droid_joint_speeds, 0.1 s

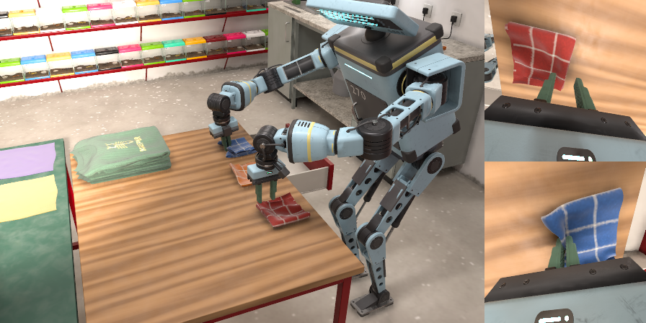R joints 84 29 -59 67 63 -99 -64, 577 -263 794, -14 -1 -99, -99 -8 14, 6. L joints 106 29 -88 69 83 -84 -49, 615 218 860, 0 0 -100, 100 3 0, 36. Torso joints 419. Base. Camera 1106 1312 1693, -30 -81 -50, -93 36 -2

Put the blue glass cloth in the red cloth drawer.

[0.00, -0.01, 0.00, -0.01, 0.00, 0.00, 0.00, 0.96, 0.00, 0.00, 0.00, -0.01, 0.00, 0.00, -0.01, 0.67, 0.000, 0.000, 0.000, 0.00]
